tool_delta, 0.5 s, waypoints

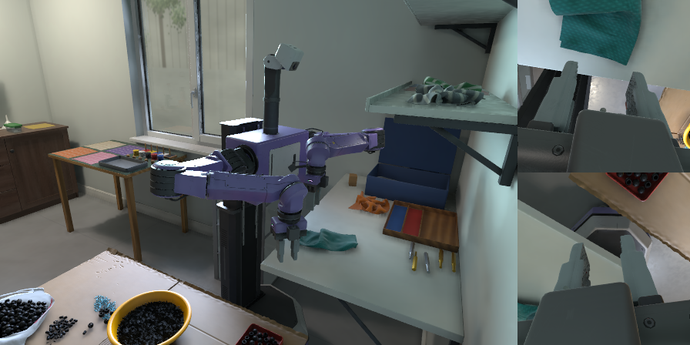R 95 540 801, 1 100 0, -96 0 -27, 33. L 211 492 1066, 0 100 0, -50 0 -87, 50. Base. Camera 651, 1 33 94, 100 -2 0

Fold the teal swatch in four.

R500500500 L547438522500500534505 B500500500
